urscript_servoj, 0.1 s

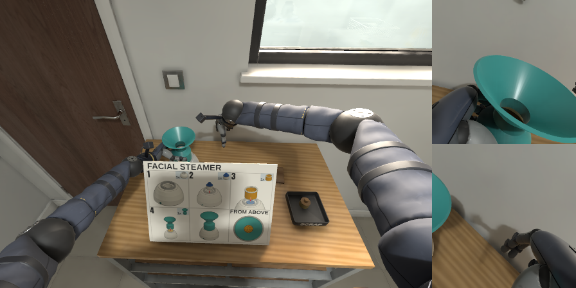R joints 80 29 -98 72 -128 53 -117, 696 -162 190, 1 1 -100, 100 -6 1, 80, tips 15 -1 124, 24 94 125, 7 94 125, -10 40 66, -21 39 59. L joints 51 14 -65 41 133 -22 -18, 702 8 122, 2 -86 -51, -100 0 -4, 72, tips 21 -8 124, 23 -94 125, 6 -95 125, -12 -95 121, -28 -90 109. Torso joints 865. Base. Head -12 45. Camera 125 -16 729, 69 -15 -70, -21 -98 0
servoj([1.4031, 0.5004, -1.7147, 1.2495, -2.2313, 0.9262, -2.0395]) # right
rq_move(43) # right
set_thumb([0.015, -0.001, 0.124]) # right
set_index([0.024, 0.094, 0.125]) # right
set_middle([0.007, 0.094, 0.125]) # right
set_ring([-0.010, 0.040, 0.066]) # right
set_little([-0.021, 0.039, 0.059]) # right
servoj([0.8935, 0.2429, -1.1388, 0.7091, 2.3271, -0.3850, -0.3179]) # left
rq_move(64) # left
set_thumb([0.021, -0.008, 0.124]) # left
set_index([0.023, -0.094, 0.125]) # left
set_middle([0.006, -0.095, 0.125]) # left
set_ring([-0.012, -0.095, 0.121]) # left
set_little([-0.028, -0.090, 0.109]) # left
set_torso([0.865])
set_base([0.000, 0.000, 0.0000])
set_head([-0.2105, 0.7855])

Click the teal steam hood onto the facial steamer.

servoj([1.4047, 0.5011, -1.7138, 1.2480, -2.2276, 0.9261, -2.0434]) # right
set_little([-0.020, 0.039, 0.059]) # right
servoj([0.9087, 0.2631, -1.1956, 0.7525, 2.3057, -0.3503, -0.2335]) # left
rq_move(103) # left
set_thumb([0.020, -0.055, 0.112]) # left
set_index([0.021, -0.064, 0.123]) # left
set_middle([0.004, -0.079, 0.124]) # left
set_ring([-0.012, -0.086, 0.122]) # left
set_base([0.000, 0.000, 0.0001])
set_head([-0.2089, 0.7831])
